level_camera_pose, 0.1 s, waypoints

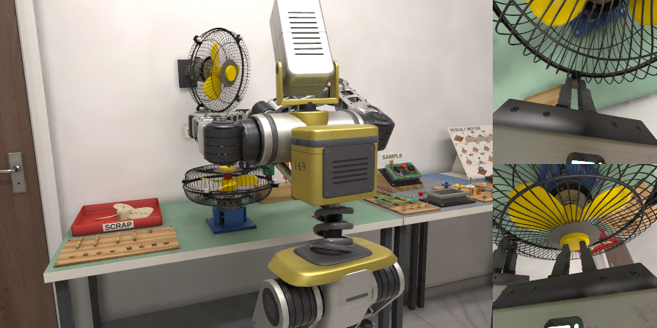R -60 181 1182, -55 80 25, -40 0 -91, 19. L -15 238 1347, 0 100 2, -95 -1 32, 12. Base. Camera 407, -1 16 99, 100 4 0
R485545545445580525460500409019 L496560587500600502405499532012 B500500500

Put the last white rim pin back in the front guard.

R485549545448582523459500409020 L496560587499600500405499532000
